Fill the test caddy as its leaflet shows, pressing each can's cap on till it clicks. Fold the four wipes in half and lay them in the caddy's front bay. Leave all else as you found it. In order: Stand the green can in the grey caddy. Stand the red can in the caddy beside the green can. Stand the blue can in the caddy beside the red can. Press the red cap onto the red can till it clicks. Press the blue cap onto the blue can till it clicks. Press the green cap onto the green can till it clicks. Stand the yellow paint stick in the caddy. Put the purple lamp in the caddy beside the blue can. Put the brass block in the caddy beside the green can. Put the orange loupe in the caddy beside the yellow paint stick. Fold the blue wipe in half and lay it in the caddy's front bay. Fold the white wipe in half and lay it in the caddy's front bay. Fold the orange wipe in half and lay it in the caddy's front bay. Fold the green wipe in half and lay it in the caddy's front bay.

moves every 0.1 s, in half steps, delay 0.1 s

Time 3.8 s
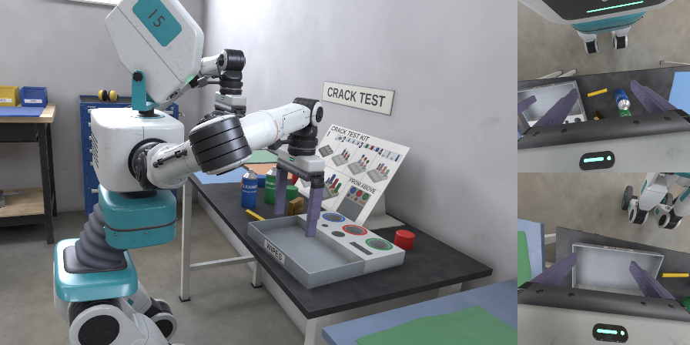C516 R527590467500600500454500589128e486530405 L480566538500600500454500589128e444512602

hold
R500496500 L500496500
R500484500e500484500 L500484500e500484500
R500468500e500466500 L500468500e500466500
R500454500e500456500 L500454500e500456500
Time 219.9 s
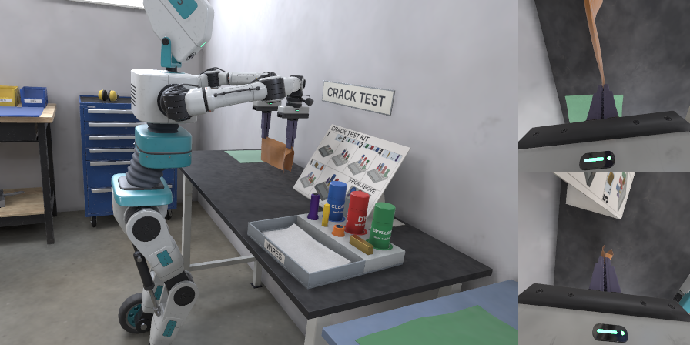C516 R538583651500600500415500447002e513518580 L511583695501600500415501447002e445522731

R483490452500484500500 L459488438498484501500
R483488455500484500500 L458488437500484503500
R483488455498484501500 L461490437501484502500
R484490454498484501500 L463490437500484500500e507482487
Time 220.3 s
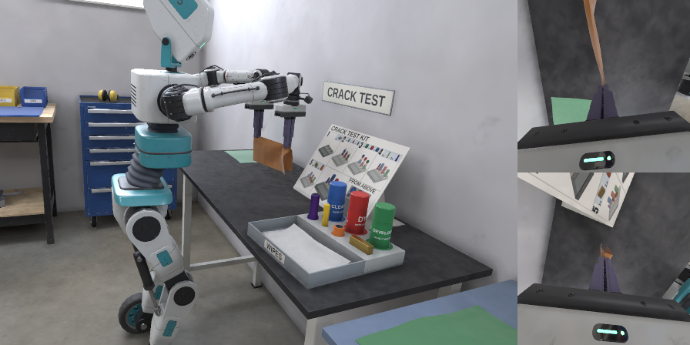C516 R534580641500600500423500437002e513517569 L502580681500600501422501437002e446520730

R489490453498484501500 L466490435498484501500e511480481
R494490454498484501500 L472492433498482501500
R500492452500482500500 L477492432498482501500
R504496451500482500500 L483494430500482500500
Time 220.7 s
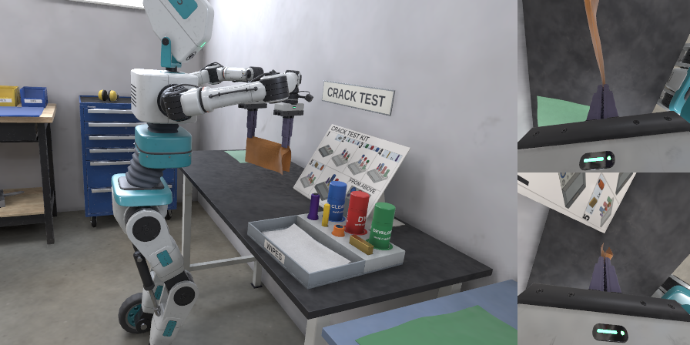C516 R532578630500600500431500427002e513516558 L496578666500600500431500427002e449516725

R510496451498482501500 L487494426500482500500
R513496452498482501500 L491494423500480500500
R514496450500480500500 L493496424498480501500
R514494450500480500500 L495496422498482501500
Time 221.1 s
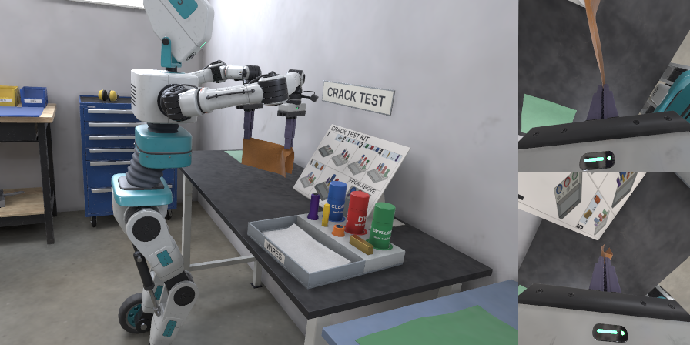C516 R535577620500600500443500418002e511518549 L493577649500600501443500418002e456513714

R511494453498482501500 L495496425500482500500
R511496459498484501500 L495496432500482500500
R510496464500486500500 L497496441499486498500
R506498472500490500500 L498496456499490498500
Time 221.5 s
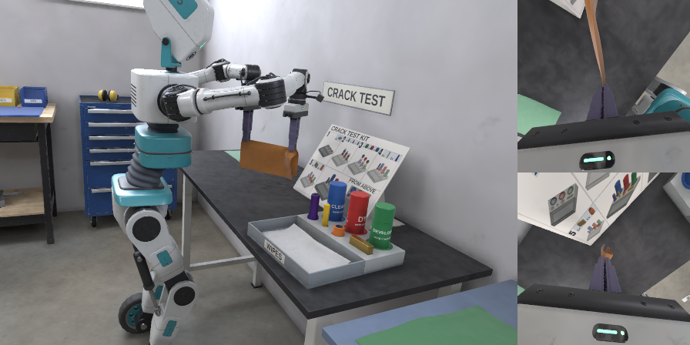C516 R538576610500600500453499411002e509519542 L493576634500600501453501412002e460511701

R504498482500492500500 L497498470500492500500
R503498490 L499500486
hold
L500500500
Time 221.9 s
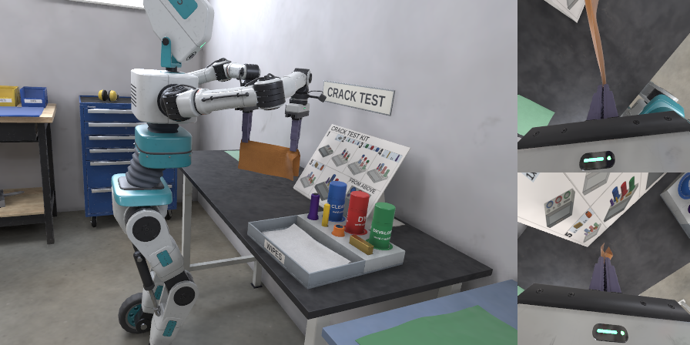C516 R538576607500600500457500410002e509519539 L492576630500600501457501410002e461510698

hold
hold
hold
hold
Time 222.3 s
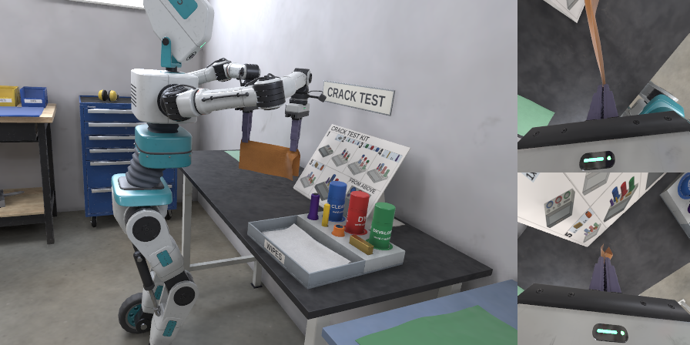C516 R538576608500600500457499410002e509519540 L492576630500600501456501410002e461510698

hold
hold
hold
hold
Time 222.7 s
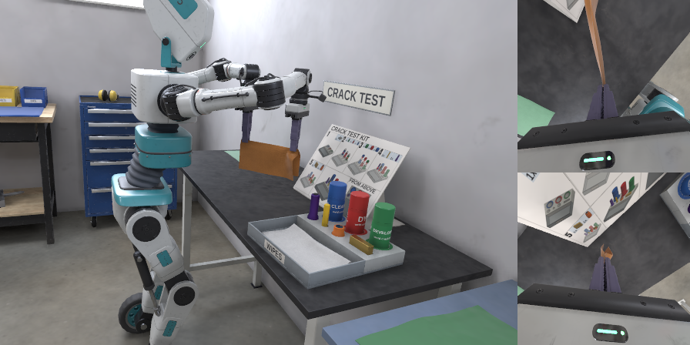C516 R538576608500600500457499410002e509519540 L492576630500600501456501410002e461510698

hold
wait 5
B499500500
B494500500
R500500500 B484500500
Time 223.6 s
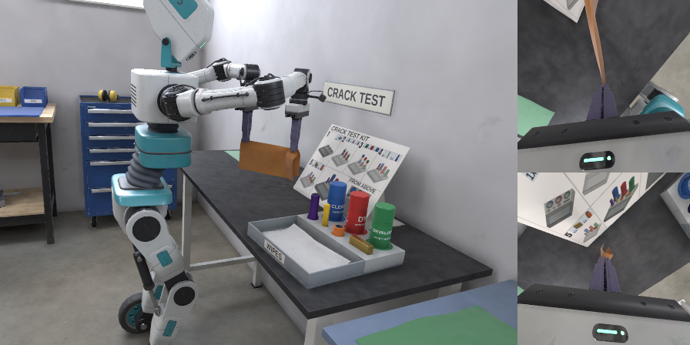C516 R538576607499600500457499410002e508519539 L492576630500600501456501410002e460510697

B472500500
B461500500
B451500500
B444500500
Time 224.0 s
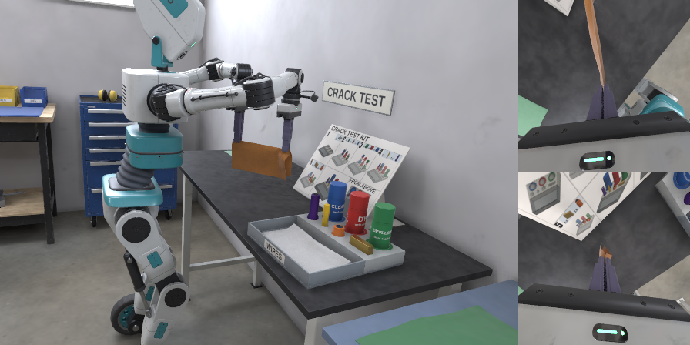C516 R525576602499600499457499410002e493519533 L480576624500600501456500410002e445510691

B439500500
B437500501
R500500500 B437500501
B440500500
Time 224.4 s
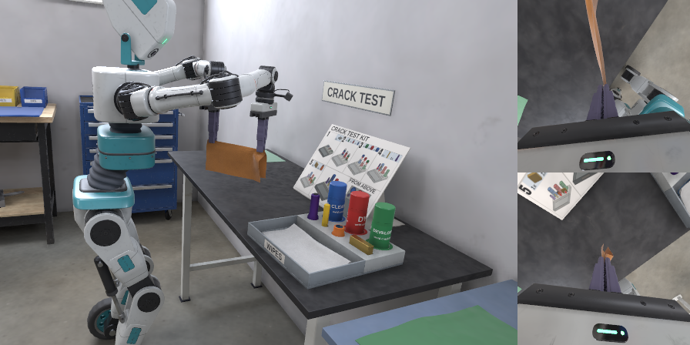C516 R500576591499600500457499410002e468519522 L454576614500600501457501410002e420510680

B445500500
B451500500
B460500500
B470500500
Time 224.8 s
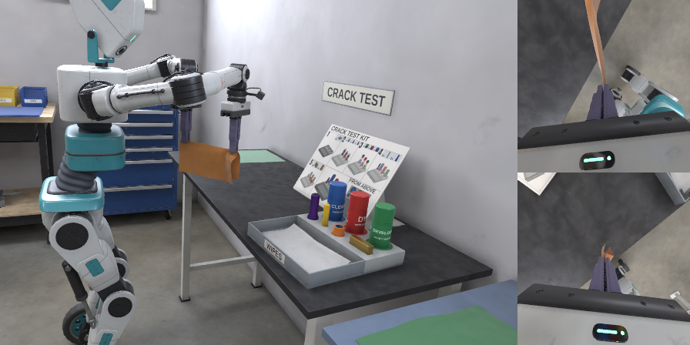C516 R478576582500600500457500410002e448519513 L432575604500600501457501410002e400510671

B482500500
hold
B500500495
B501500488
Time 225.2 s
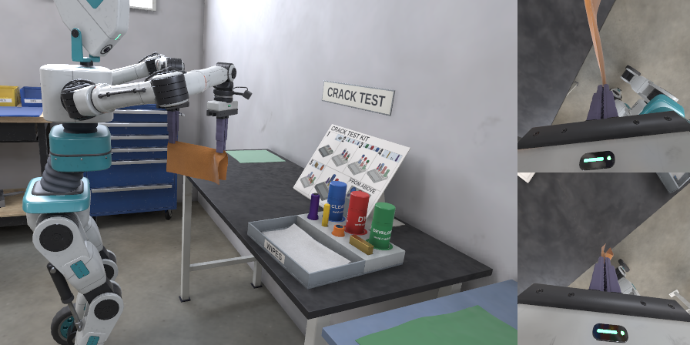C516 R472576579500600500457500410002e443519511 L426575602500600501456501410002e396510669

B500500479
B500500470
R500500497 B499500462
B499500456
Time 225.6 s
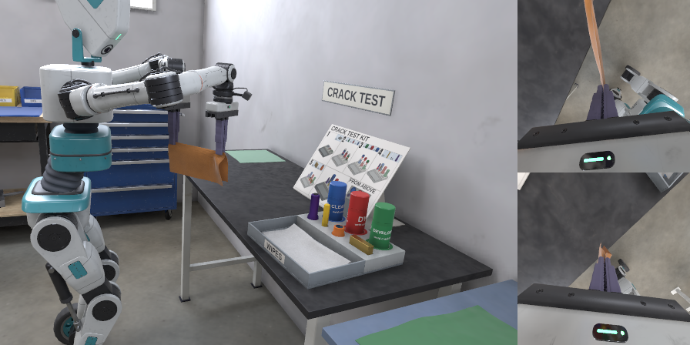C516 R472576569500600500450499413002e436519502 L427576595500600501450501413002e403510664

L499500498 B500500449
L499500498 B500500443
B500500437
R499500498 B500500432
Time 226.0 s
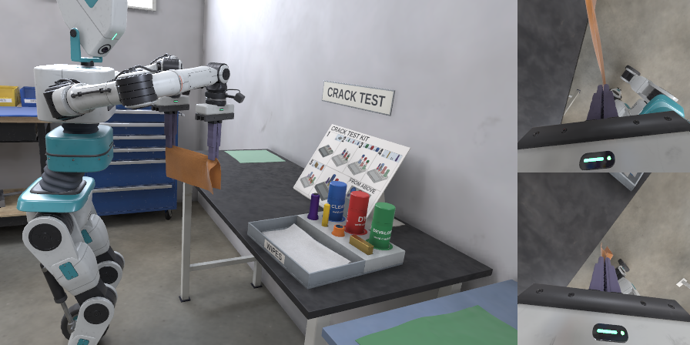C516 R467576548499600500437499423002e419519486 L427576580500600501437501423002e415510651

L499500498 B500500427
B500500424
B500500422
B500500420
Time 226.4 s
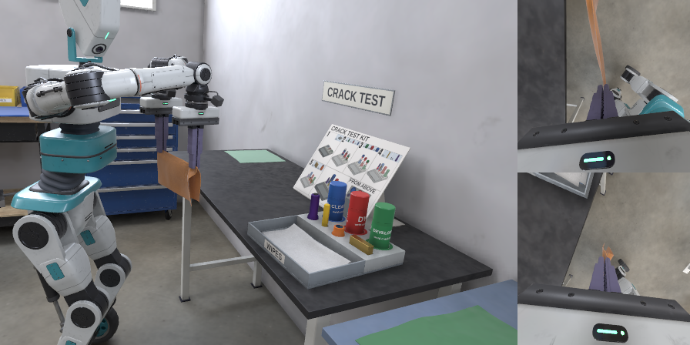C516 R454576519499600500421500439002e393519470 L423576560500600501421501439002e427510632

R499500498 B500500419
B500500419
B500500420
B500500421
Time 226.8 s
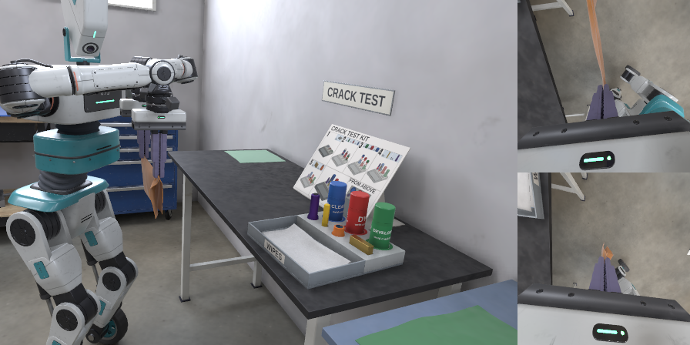C516 R432576492499600500408500461002e361519460 L413576539500600501408501461002e434510608

B500500424
B500500428
B500500432
R501500502498500501500 B500500437
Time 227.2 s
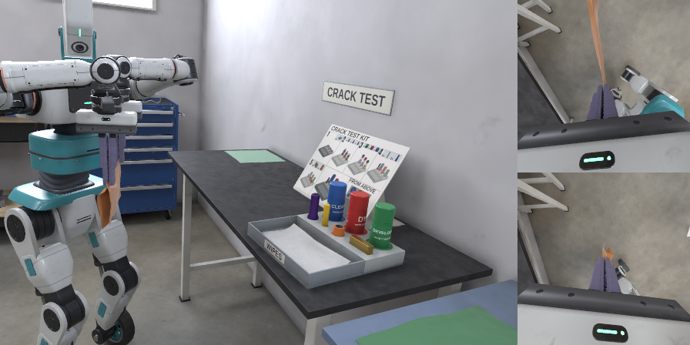C516 R407576473500600500402500483002e332519458 L399576523501600501402501483002e436510586

B500500443
B500500449
L501500502498500501500 B500500456
R502498499 B500500463
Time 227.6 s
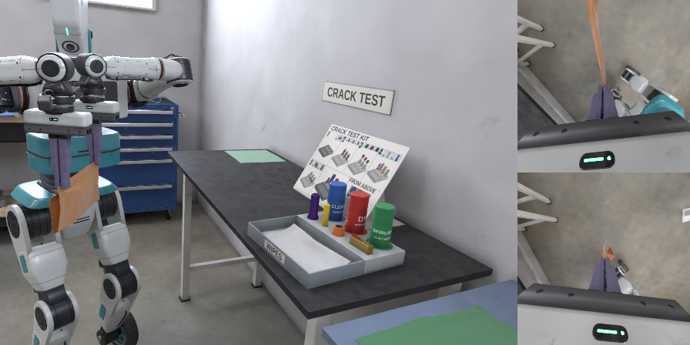C516 R387576463499600500400499500002e311519460 L387576514501600500400501500002e435510570

R503498500 B500500471
B500500479
B500500488
R503500500 L501500502 B501500496
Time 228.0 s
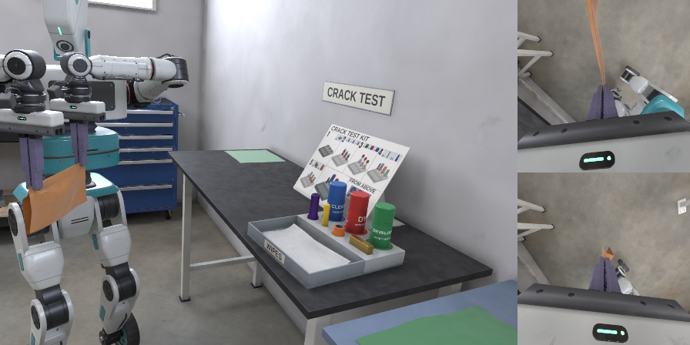C516 R377576459499600500400499508002e303519462 L381576510500600500400500508002e433510564

B506500504
B514500513
B524500521
B534501528
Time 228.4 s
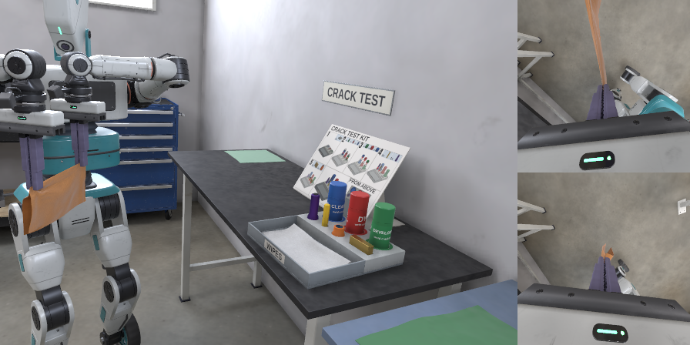C516 R382575458499600500400499506002e311519457 L385575509500600500400501505002e438510563

B543501535
R503502500 L504500499 B550502542
B556502547
B560503551
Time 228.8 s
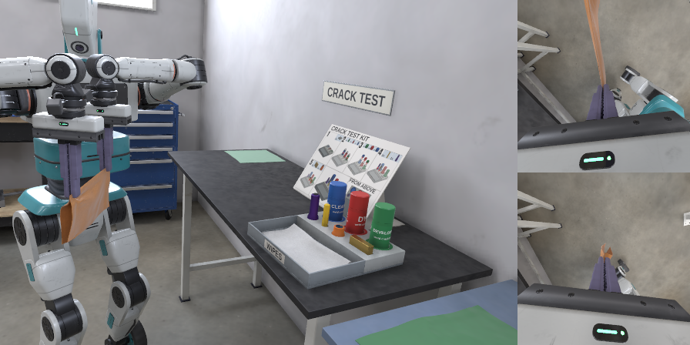C516 R412576450499600500400499494002e344519440 L409575501500600500400500494002e457510562

R503500500 B564503554
B566504556
B567504557
B567504556
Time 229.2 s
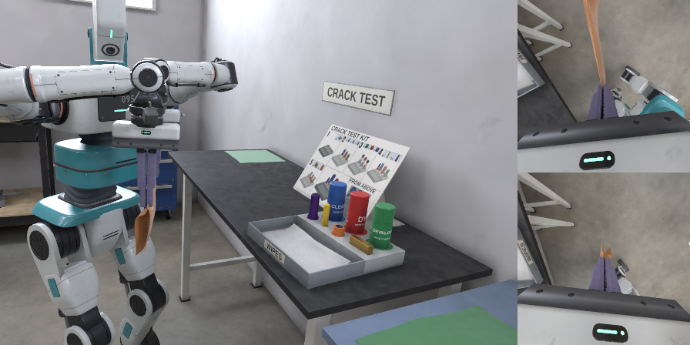C516 R456576446499600500403499477002e392519425 L445576496500600500403500477002e482511564

B564503554
B561503551
L498500501 B556502548
B550502543
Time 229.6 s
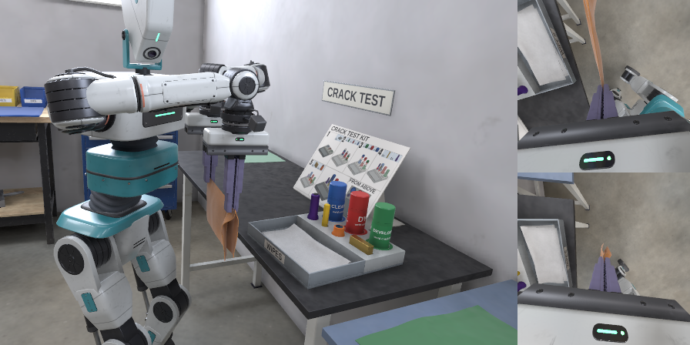C516 R500576449499600500408499462002e438519418 L480576496500600500408500462002e505511569

B542502536
R497498500 B534501529
B526500522
B517500514
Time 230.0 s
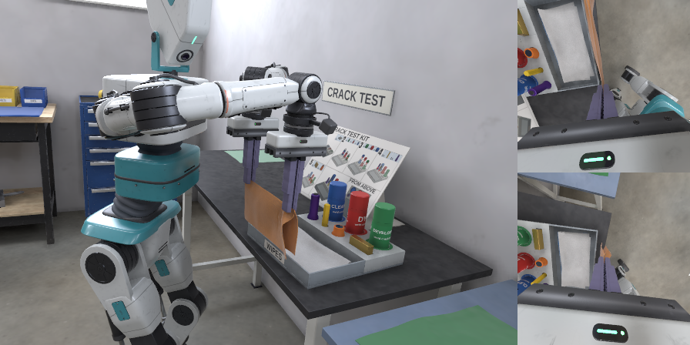C516 R527576455499600499412499452002e465519417 L502576500500600500412500452002e518511574

R498500497
hold
L494498499
hold
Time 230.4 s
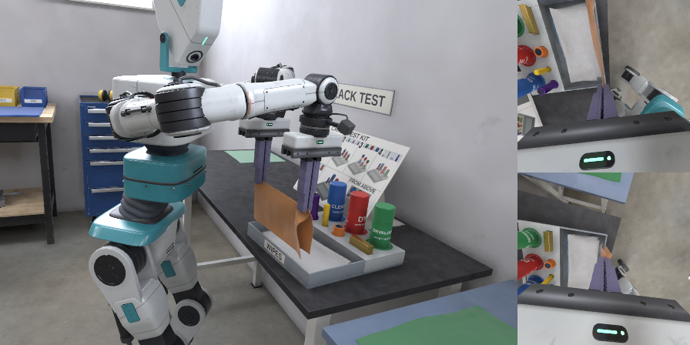C516 R530576456499600499413499451002e467519417 L505576501500600500413500451002e519511574

hold
hold
hold
hold
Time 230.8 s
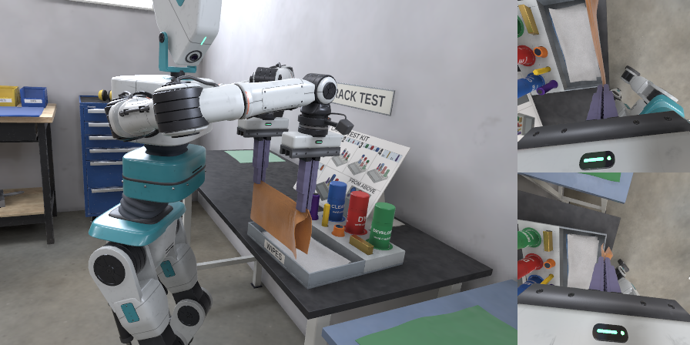C516 R530576456499600499413499451002e468519417 L505576500500600500413500451002e519511574

hold
hold
hold
hold
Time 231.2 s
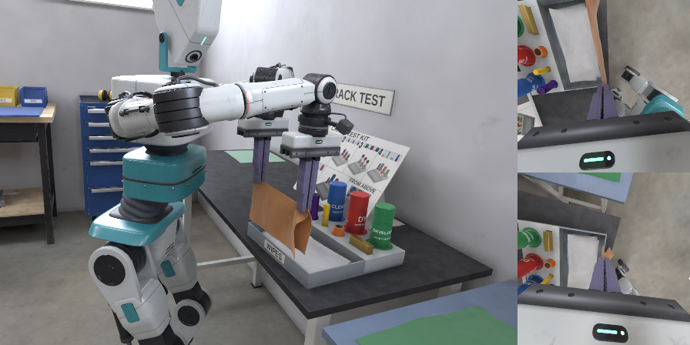C516 R530576456499600499413499451002e468519417 L505576500500600500413500451002e519511574

hold
hold
hold
hold
